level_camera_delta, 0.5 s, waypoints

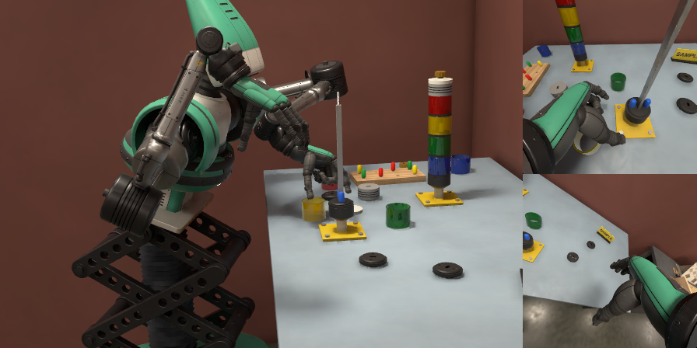R 4 300 1271, 0 100 0, 97 0 -23, 96, tips 15 -12 123, 21 106 124, 4 106 125, -13 107 122, -28 104 102. L 135 495 1592, 18 82 -55, -95 0 -30, 56, tips 15 2 125, 15 -95 125, 6 -44 73, -10 -42 63, -22 -39 56. Base. Camera 580, -1 27 96, 100 6 0

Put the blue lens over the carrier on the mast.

R500500500t500500500i500500500r500500500 L499499503500500500503t500503500i503496500m500499513r500502502l500500503 B500500500
